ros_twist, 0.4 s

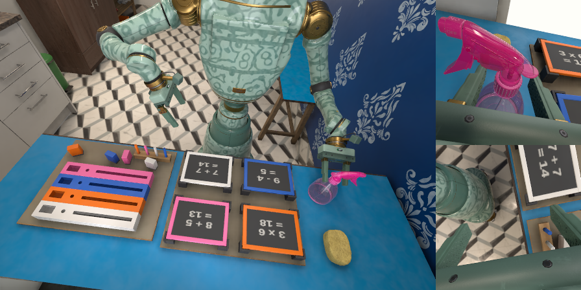R 387 -223 218, -1 42 -91, 100 0 -1, 110. L 540 358 122, 92 -8 -38, -9 -100 -1, 58. Base. Camera 912 -63 724, -62 0 -79, -9 99 7

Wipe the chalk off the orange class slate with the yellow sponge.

right_twist: {linear: {x: 0.000, y: 0.000, z: 0.000}, angular: {x: 0.00, y: 0.00, z: 0.00}}
right_gripper: {position: 0.110}
left_twist: {linear: {x: -0.093, y: 0.011, z: 0.039}, angular: {x: 0.00, y: 0.00, z: 0.00}}
left_gripper: {position: 0.058}
cmd_vel: {linear: {x: 0.000, y: 0.000}, angular: {z: 0.000}}
